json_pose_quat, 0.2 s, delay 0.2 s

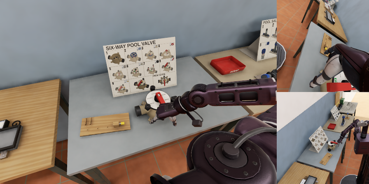R 271 -301 952, -1 -1 -100, 69 73 -1, 60, tips 13 -10 103, 13 89 104, 5 37 63, -8 34 55, -18 33 50. Base. Camera 112 -51 1461, 53 -40 -75, -61 -79 0
{"arm": {"position": [0.271, -0.301, 0.952], "rotation": [0.001, -0.370, -0.929, 0.005], "gripper": 0.060, "thumb": [0.013, -0.010, 0.103], "index": [0.013, 0.089, 0.104], "middle": [0.005, 0.037, 0.063], "ring": [-0.008, 0.034, 0.055], "little": [-0.018, 0.033, 0.050]}, "base": [0.000, 0.000, 0.000]}

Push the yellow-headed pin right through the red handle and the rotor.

{"arm": {"position": [0.292, -0.286, 0.944], "rotation": [0.013, -0.450, -0.892, 0.026], "gripper": 0.027, "thumb": [0.013, 0.016, 0.105], "index": [0.012, 0.066, 0.105], "middle": [0.005, 0.037, 0.062], "ring": [-0.009, 0.034, 0.055], "little": [-0.018, 0.033, 0.049]}}
